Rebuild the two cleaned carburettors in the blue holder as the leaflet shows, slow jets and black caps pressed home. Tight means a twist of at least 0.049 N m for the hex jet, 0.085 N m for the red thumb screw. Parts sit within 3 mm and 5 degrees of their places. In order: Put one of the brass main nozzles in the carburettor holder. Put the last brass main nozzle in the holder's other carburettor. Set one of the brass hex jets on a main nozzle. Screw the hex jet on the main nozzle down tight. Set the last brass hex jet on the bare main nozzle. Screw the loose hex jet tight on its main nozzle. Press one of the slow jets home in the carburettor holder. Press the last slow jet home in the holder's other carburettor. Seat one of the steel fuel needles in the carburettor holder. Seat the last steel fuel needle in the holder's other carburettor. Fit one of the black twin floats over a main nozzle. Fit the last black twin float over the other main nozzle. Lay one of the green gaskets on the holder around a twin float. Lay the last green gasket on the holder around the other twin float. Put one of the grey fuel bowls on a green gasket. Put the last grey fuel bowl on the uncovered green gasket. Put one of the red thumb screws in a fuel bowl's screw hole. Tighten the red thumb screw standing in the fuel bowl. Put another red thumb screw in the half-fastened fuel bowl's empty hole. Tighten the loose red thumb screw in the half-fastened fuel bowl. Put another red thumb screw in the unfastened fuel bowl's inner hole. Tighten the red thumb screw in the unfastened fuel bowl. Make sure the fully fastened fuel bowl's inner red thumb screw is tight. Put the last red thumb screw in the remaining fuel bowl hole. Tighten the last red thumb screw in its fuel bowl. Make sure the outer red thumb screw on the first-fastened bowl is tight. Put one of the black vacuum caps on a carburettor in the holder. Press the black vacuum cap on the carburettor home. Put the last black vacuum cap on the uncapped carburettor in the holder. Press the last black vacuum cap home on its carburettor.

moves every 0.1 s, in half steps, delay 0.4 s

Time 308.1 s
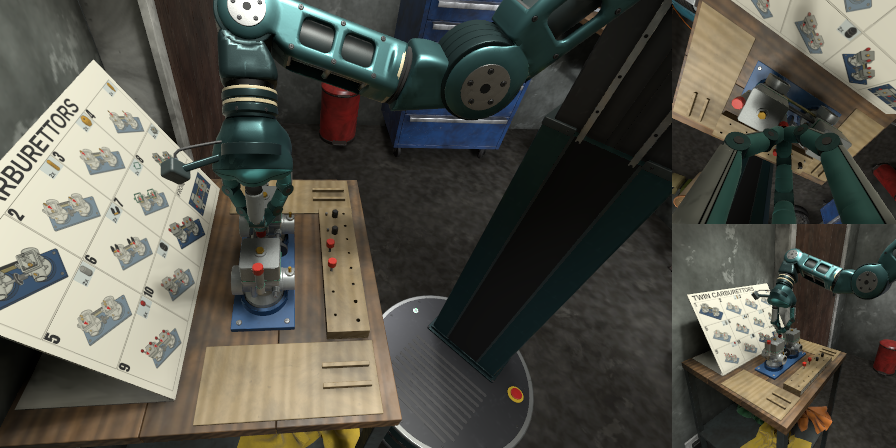C546 R480588339500600500470500595000t500493651i505503651m494503652e540535356

R502512501501620498500i499500500
R502512501500620500500t500503499i498499500m505497498
R502512501500620500500t500509496i491495495m511493493
R502512501498620499500i490494495m513493493
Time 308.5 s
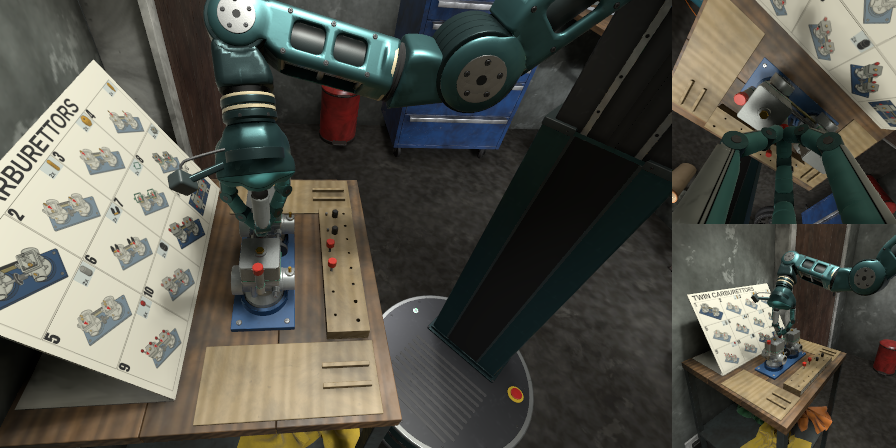C546 R480590339499600500493500600000t500491652i506503650m493504652e546540356

R502512501500618500500t500510495i489494494m514492492
R502502501499588502500t500510495i488493493m515491491
R502490501t500511494i487492492m516491490
R499486502500480500500t500512493i485492491m517490489
